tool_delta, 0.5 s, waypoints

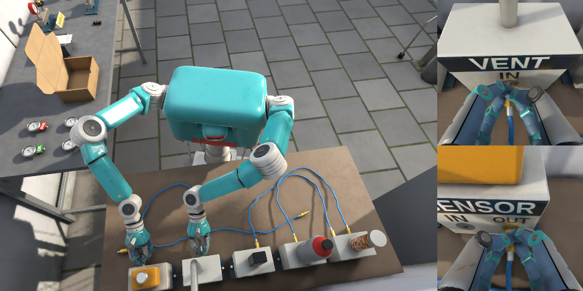R -279 985 78, 15 61 -78, -77 57 29, 4, tips 0 -2 120, 6 0 122, 0 16 121, -14 0 121. L -69 983 108, 8 60 -80, -65 -58 -49, 3, tips 0 0 120, 6 0 122, 0 -16 122, -14 0 122. Base. Camera 1036, 0 87 49, 100 0 0

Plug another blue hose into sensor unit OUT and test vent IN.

R506495511500501500496t500525476i461500456m501460462r539500463 L509504516501502499497t500474475i461500455m503542460r538497463 B500500500
